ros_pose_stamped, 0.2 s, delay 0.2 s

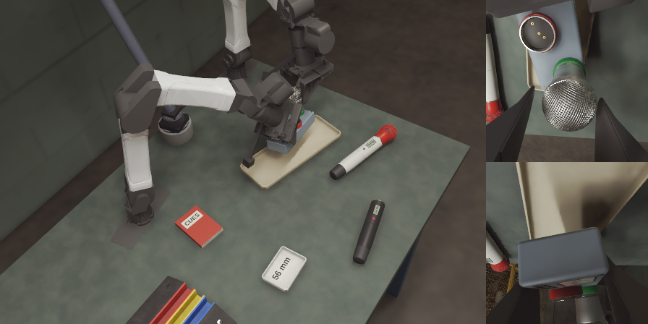R 340 18 938, 21 59 -78, -98 12 -17, 62. L 336 129 1000, 19 -6 -98, -83 51 -20, 64. Camera 704 -859 1960, -32 57 -76, 91 42 -7
right_pose: {position: {x: 0.3399, y: 0.0176, z: 0.9381}, orientation: {x: -0.644, y: 0.689, z: 0.155, w: 0.294}}
right_gripper: {position: 0.0618}
left_pose: {position: {x: 0.3357, y: 0.1295, z: 1.0003}, orientation: {x: -0.487, y: 0.867, z: -0.074, w: 0.070}}
left_gripper: {position: 0.0640}

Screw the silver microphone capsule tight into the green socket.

right_pose: {position: {x: 0.3407, y: 0.0175, z: 0.9383}, orientation: {x: -0.643, y: 0.690, z: 0.153, w: 0.295}}
right_gripper: {position: 0.0518}
left_pose: {position: {x: 0.3355, y: 0.1311, z: 1.0003}, orientation: {x: -0.531, y: 0.841, z: -0.077, w: 0.067}}
left_gripper: {position: 0.0441}
